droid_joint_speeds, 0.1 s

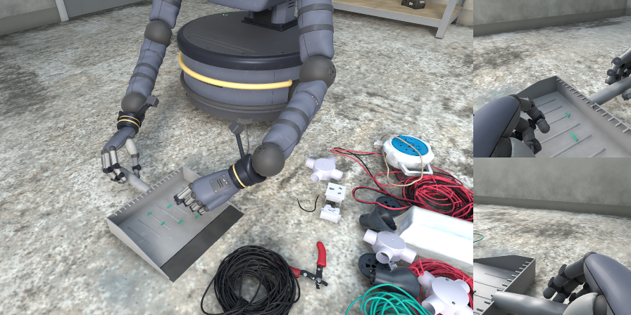R joints 30 0 -45 50 18 -6 44, 636 80 52, 25 63 -73, 94 1 33, 25, tips 15 26 125, 21 67 126, 4 64 125, -13 61 122, -28 63 109. L joints 19 24 -6 57 -97 52 142, 585 258 45, 2 -59 -80, -96 20 -18, 28, tips 16 -18 110, 16 -78 111, 6 -43 74, -10 -40 66, -21 -39 59. Torso joints 39. Camera 973 707 628, -62 -49 -62, -63 78 1

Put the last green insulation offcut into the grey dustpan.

[-0.11, 0.15, 0.07, 0.40, -0.01, -0.23, 0.00, 0.50, -0.001, -0.079, 0.000, 0.000, 0.081, 0.000, 0.000, 0.072, 0.000, 0.000, 0.065, 0.000, 0.000, 0.055, 0.010, -0.17, 0.23, 0.03, 0.61, -0.12, 0.00, 0.61, 0.58, 0.000, 0.000, 0.000, 0.000, -0.012, 0.005, 0.000, 0.000, 0.000, 0.000, 0.000, 0.000, 0.000, 0.000, 0.000, 0.000]
